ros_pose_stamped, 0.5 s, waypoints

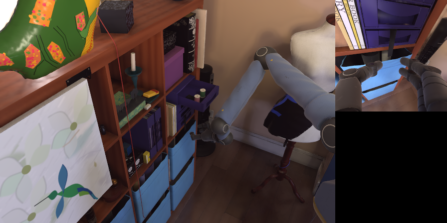R 437 -835 765, 32 -82 -47, -92 -39 7, 44, tips 0 -34 177, 15 32 178, -15 32 178. Camera 853 346 1889, -16 -77 -61, -97 22 -3
pose: {position: {x: 0.4366, y: -0.8345, z: 0.7649}, orientation: {x: 0.724, y: -0.458, z: 0.414, w: 0.307}}
gripper: {position: 0.0439}
thumb: {thumb_x: 0.0000, thumb_y: -0.0340, thumb_z: 0.1767}
index: {index_x: 0.0152, index_y: 0.0325, index_z: 0.1781}
middle: {middle_x: -0.0152, middle_y: 0.0323, middle_z: 0.1782}

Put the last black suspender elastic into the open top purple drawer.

pose: {position: {x: 0.4700, y: -0.9183, z: 0.7182}, orientation: {x: 0.693, y: -0.477, z: 0.408, w: 0.355}}
gripper: {position: 0.0438}
thumb: {thumb_x: 0.0000, thumb_y: -0.0341, thumb_z: 0.1766}
index: {index_x: 0.0152, index_y: 0.0326, index_z: 0.1780}
middle: {middle_x: -0.0152, middle_y: 0.0324, middle_z: 0.1781}
